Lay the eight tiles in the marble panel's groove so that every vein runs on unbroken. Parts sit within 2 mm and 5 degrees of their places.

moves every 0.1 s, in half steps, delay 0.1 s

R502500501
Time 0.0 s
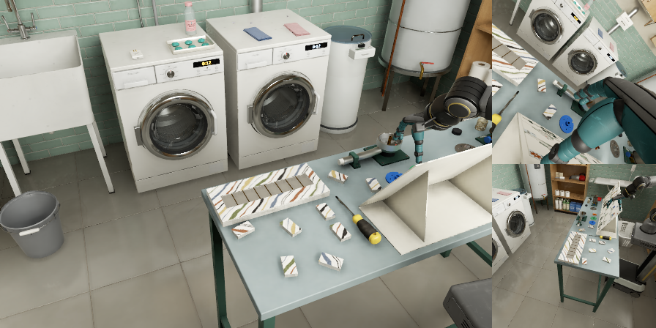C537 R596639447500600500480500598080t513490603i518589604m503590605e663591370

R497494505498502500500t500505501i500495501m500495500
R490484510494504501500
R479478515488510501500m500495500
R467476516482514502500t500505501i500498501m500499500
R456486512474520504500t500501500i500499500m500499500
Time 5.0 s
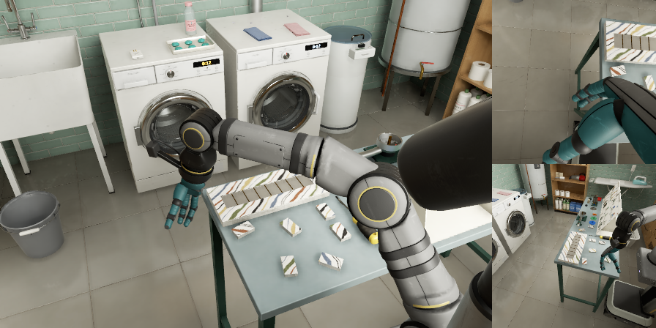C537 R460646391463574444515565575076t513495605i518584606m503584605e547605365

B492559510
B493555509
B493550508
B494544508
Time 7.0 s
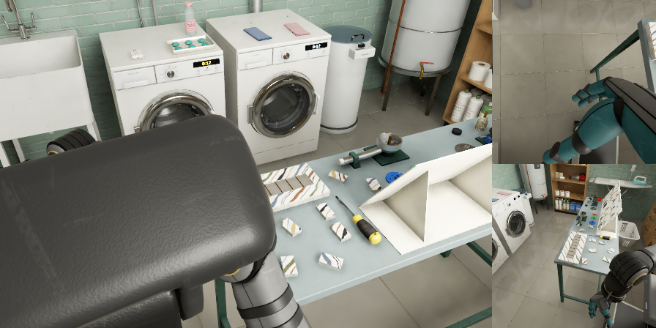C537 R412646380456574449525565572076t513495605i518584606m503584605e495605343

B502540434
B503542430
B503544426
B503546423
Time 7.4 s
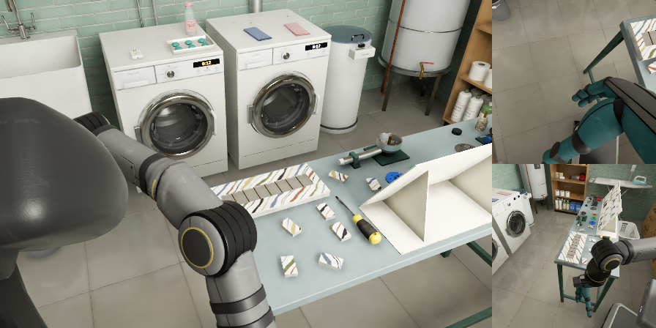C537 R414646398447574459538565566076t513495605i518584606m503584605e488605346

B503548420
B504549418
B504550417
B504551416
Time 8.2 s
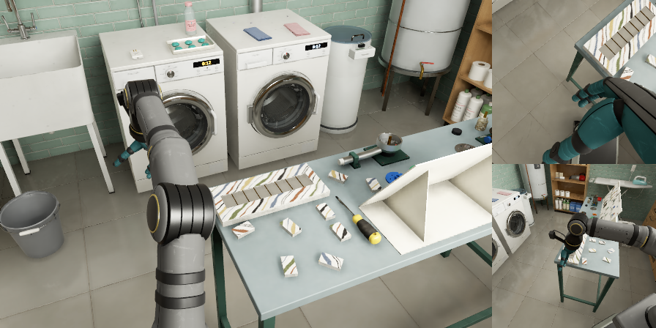C537 R434646440433574489565565539076t513495605i518584606m503584605e475605358

B504549419
B503548421
B503546424
B503544427
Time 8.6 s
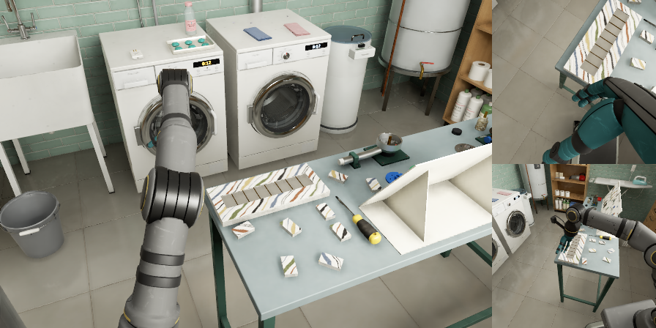C537 R451646456433574506573565522076t513495605i518584606m503584605e470605367

B503541431
B502539435
B502536440
B502533445
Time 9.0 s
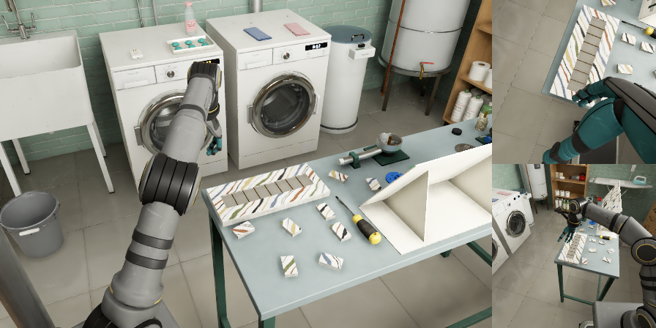C537 R468646465435574520576565506076t513495605i518584606m503584605e468605374

B502530450
B501527455
B501523462
B500519468
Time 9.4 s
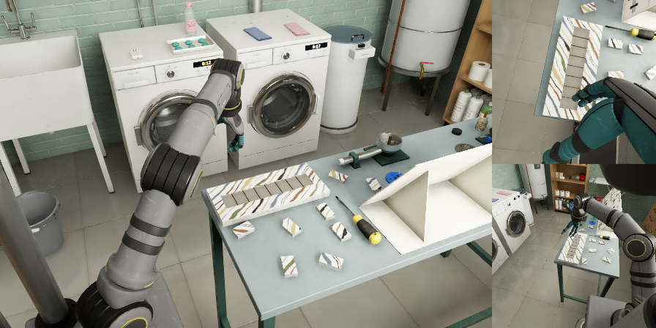C537 R482646470439574530576565495076t513495605i518584606m503584605e468605380

B500515475
B500511482
B500507488
B500504494
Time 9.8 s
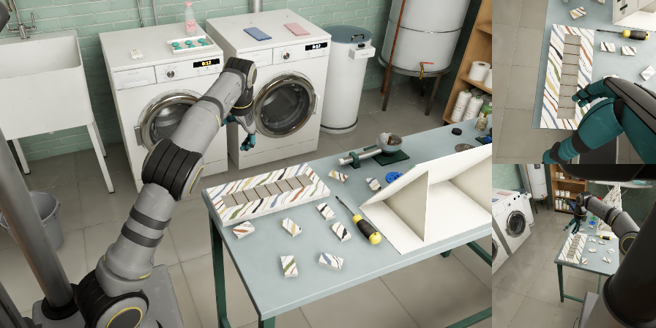C537 R489646472442574534575565489076t513495605i518584606m503584605e468605383

B501506499
B504513501
B506524501
B508535501
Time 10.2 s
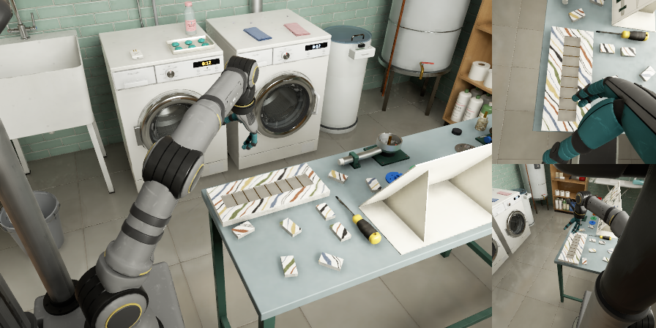C537 R490646474442574535575565488076t513495605i518584606m503584605e468605386

B510544501
B513552501
B514558501
B515562501
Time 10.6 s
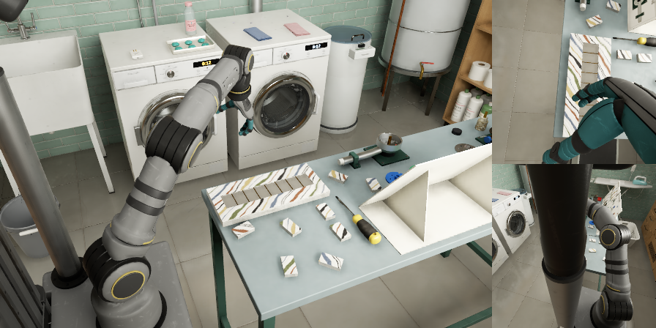C537 R488646493442574535575565488076t513495605i518584606m503584605e466605405

B515564501
B515565501
B515563501
B515560501
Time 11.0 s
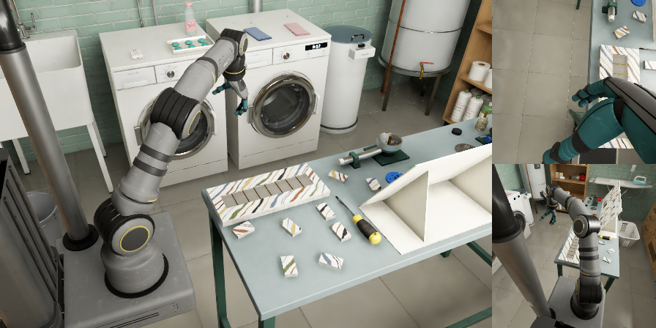C537 R484646522442574535575565488076t513495605i518584606m503584605e462605433

B513555501
B511548501
B510540501
B508531500
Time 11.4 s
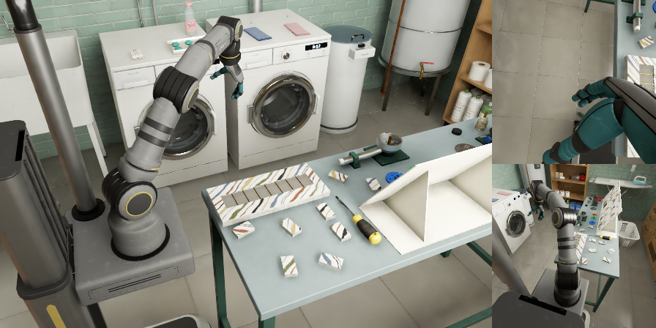C537 R480646547442574534575565488076t513495605i518584606m503584605e459605458

B505520500
B502509500
hold
hold
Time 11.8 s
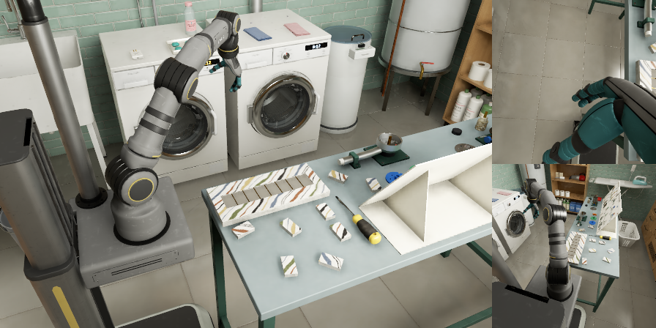C537 R479646557442574534575565488076t513495605i518584606m503584605e458605467

hold
hold
hold
hold
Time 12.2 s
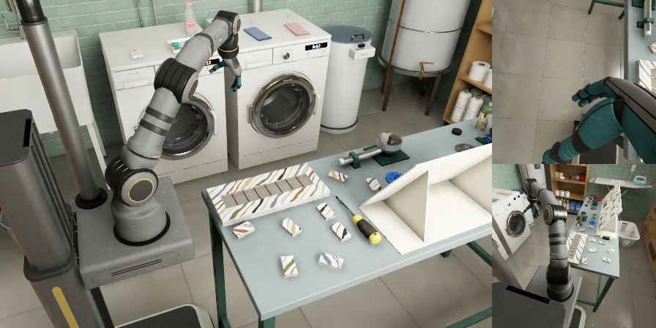C537 R479646556442574534575565489076t513495605i518584606m503584605e458605468

R507502486500500498500
R515506474
R524512453497502495500
R534518433496502491500
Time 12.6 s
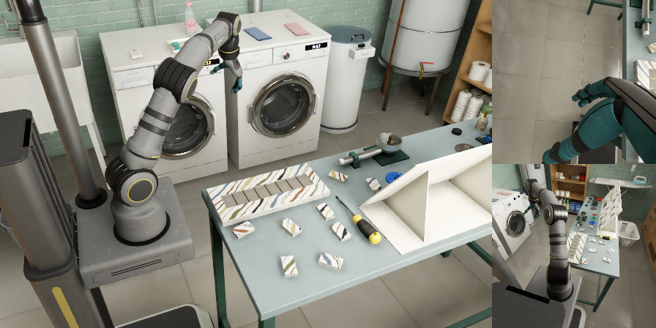C537 R480647554443574534576564488076t513495605i518584606m503584605e458604466

R543526412493504489500
R552530396493504487500
R556534387491504486500
R559536382491504486500
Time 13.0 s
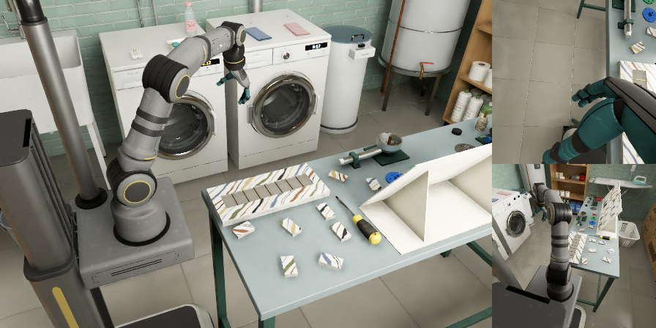C537 R487651540448579533580559485076t513495605i518584606m503584605e454599458

R559536382490504484500
R561536381490504484500
R559536382488504484500
R559538382489504486500
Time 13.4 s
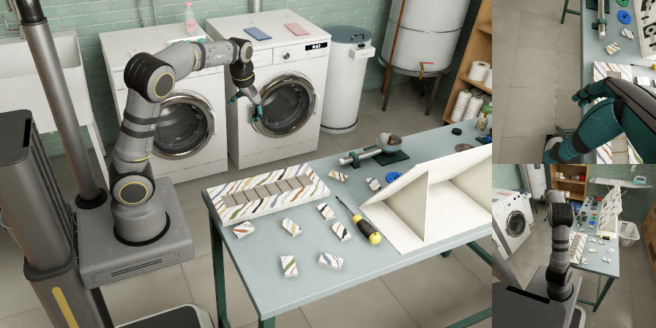C537 R497657521456585530584551480076t513495605i518584606m503584605e447594449

R559538382489506486500
R559536382491506486500
R559536382489504486500
R559536384489504486500
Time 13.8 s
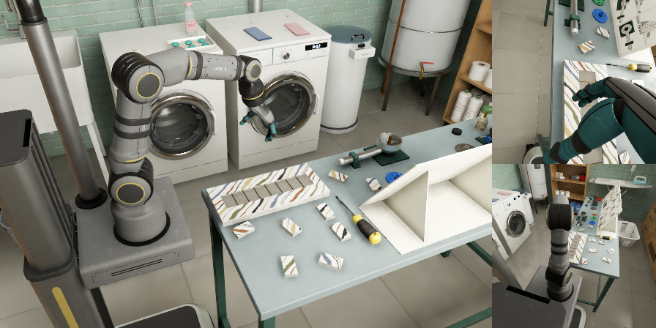C537 R507664502464589527587543475076t513495605i518584606m503584605e442592445

R559536384489504486500
R559538384489504486500
R559538382488504484500
R559538384490504484500
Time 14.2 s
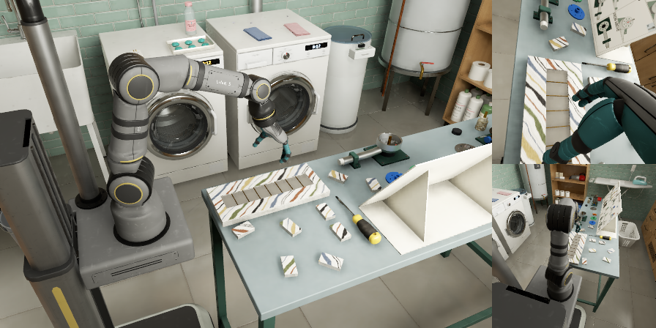C537 R517670483471593522589534471076t513495605i518584606m503584605e441592443

R559538384488506484500
R559538384489506486500
R559536384489504486500
R559536384489504486500
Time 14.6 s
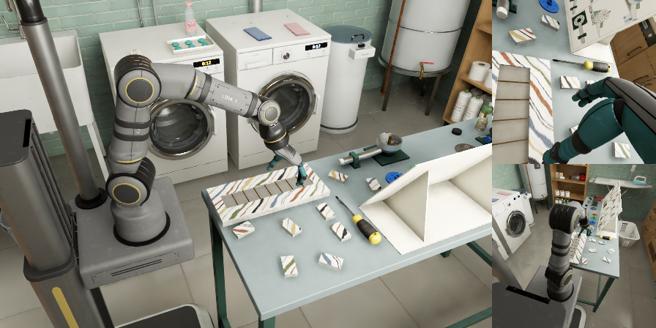C537 R526676465480596517591525467076t513495605i518584606m503584605e443592441

R557538382489504486500
R559538384489506486500
R559538384489504486500
R559538384489504486500e547518473
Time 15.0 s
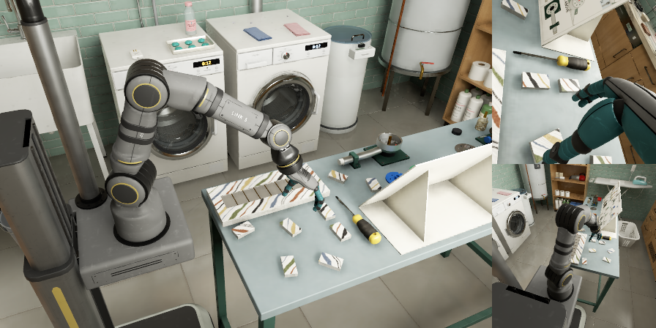C537 R536682446487599511592516463076t513495605i518584606m503584605e448594439

R559536384488504484500
R558534386488504484500
R554524395489504486500
R547516409490504490500
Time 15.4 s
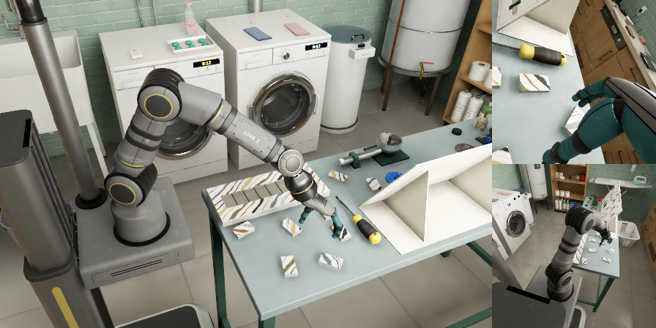C537 R546688427495600505592507461076t513495605i518584606m503584605e456597434

R537518428492504492500
R527526447494502493500
R515528468
R509524484
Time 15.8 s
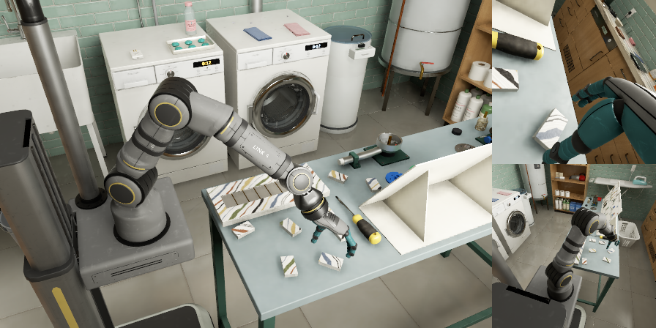C537 R552692415499600501591501459076t513495605i518584606m503584605e462600431

R503514495
hold
hold
hold
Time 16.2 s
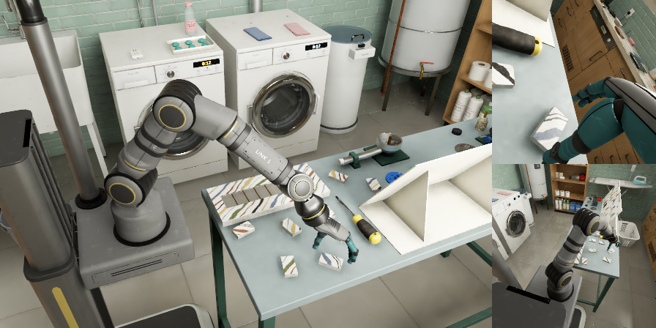C537 R552694414500600501591500459076t513495605i518584606m503584605e464602431

hold
hold
R500500502
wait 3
R500516500498502500500t500503500i500498500m500497500
R502532500t500505500i500496500m500495500
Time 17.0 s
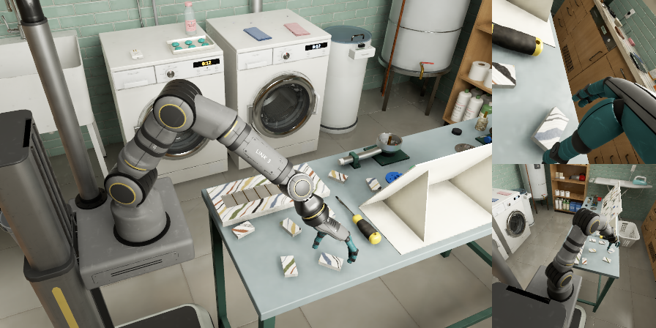C537 R552694414500600500591500459076t513495605i518584606m503584605e464602432

R502542500i500496500m500495500
R502542500500502500500t500504500i500496500m500495500
R500532500t500504500i500496500m500495500
R500522500t500504500i500496500m500495500
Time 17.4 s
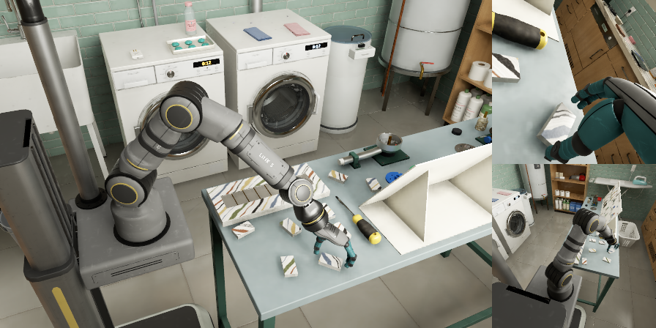C537 R553700414500600500591500458066t513500605i518579606m503579605e468604434

Rt500504500i500496500m500495500
Rt500504500i500496500m500495500
Rt500504500i500496500m500495500
Rt500504500i500496500m500495500
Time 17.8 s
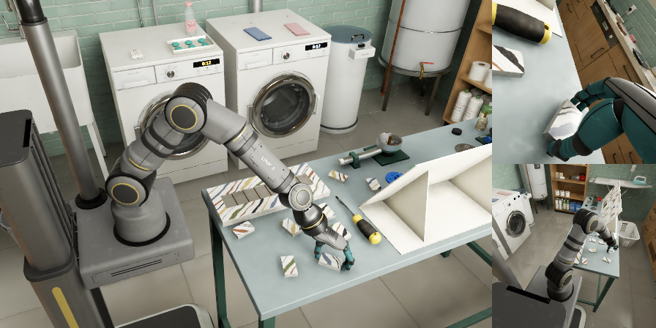C537 R552703414500600500590500457055t513505605i518573606m504572605e469605435

Rt500499500i500496500m499500500
Ri500496500m500501500
Rt500504500i500499500m500499500
Rt500510500i500498500m500497500
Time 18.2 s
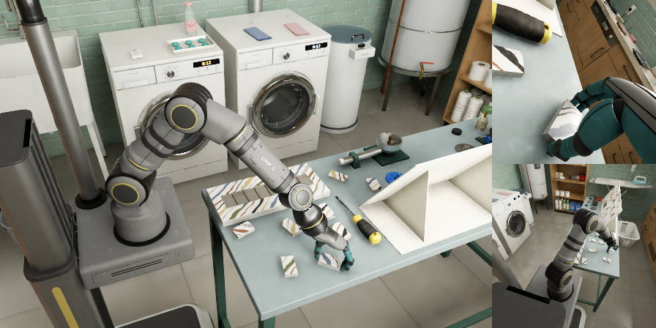C537 R552703414500600500590500457055t513504605i518570606m503572605e469605435

Rt500514499i500495499m500495499
hold
R500492500i500493499m500494499
R500476500i500493500
R499458506500502500500
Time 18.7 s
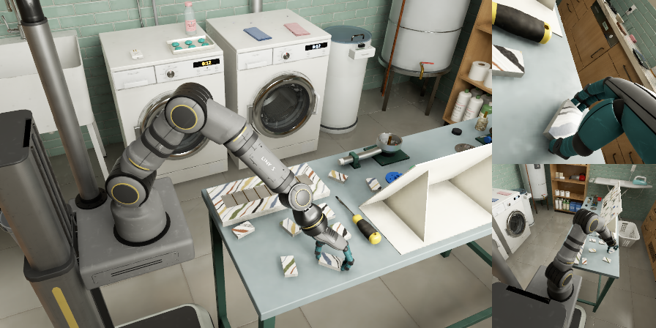C537 R552702414500600500591500457051t513507604i518571605m503571605e469605435

R498442517500506500500
R493434539500510500500
R487434560500516500500
R481446585500524500500e463476537
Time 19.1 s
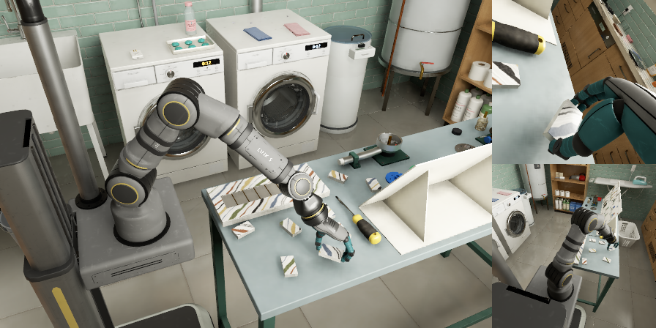C537 R552695416500600500589500455051t513506604i518570605m503571605e465601435

R477466604500530500500
R474484617500536500500
R471494624500538500500
R472498628500538500500
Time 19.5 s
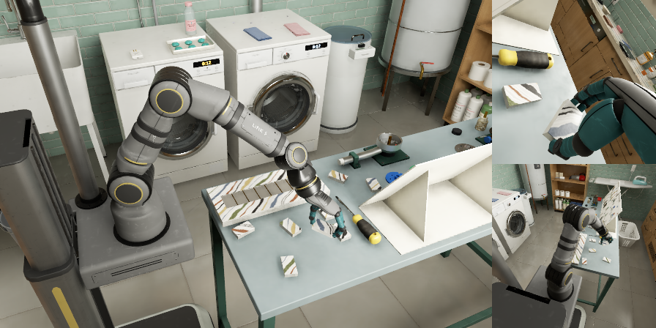C537 R549688432500600500582500442051t513506604i518570605m503571605e460598442

R470498628498538500500
R471498630498538500500
R471498630500538500500
R470500628500538500500
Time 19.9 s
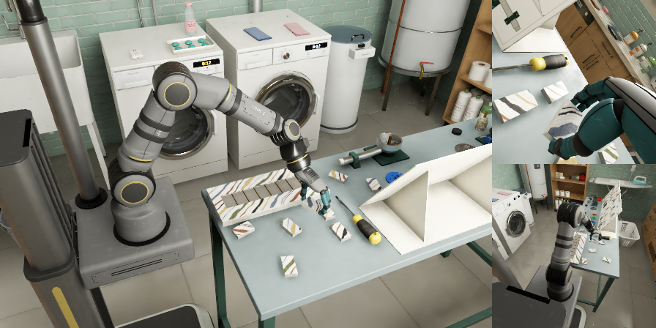C537 R544688452500600500567500426051t513506604i518570605m503571605e460600450

R470500628500538500500
R471504622500536500500
R474508611500532500500
R478518589500526502500
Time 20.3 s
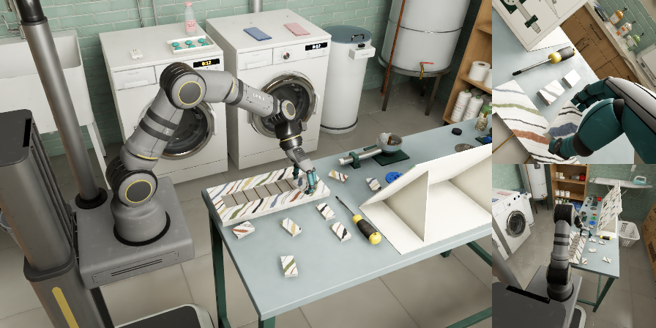C537 R539688473500600500550500413051t513506604i518570605m503571605e463605460

R485528567500520502500
R490532545500512500500
R495530524
R498520509
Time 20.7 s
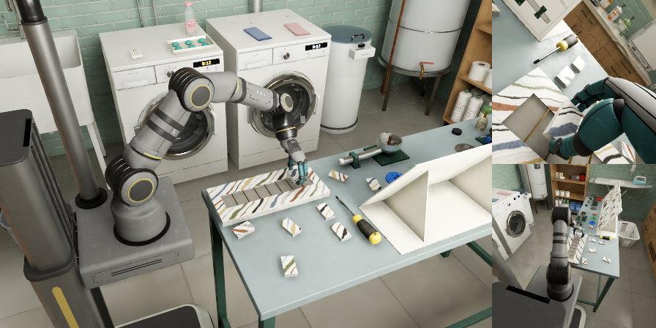C537 R536691486500600500539500408051t513506604i518570605m503571605e467611467

hold
hold
hold
hold
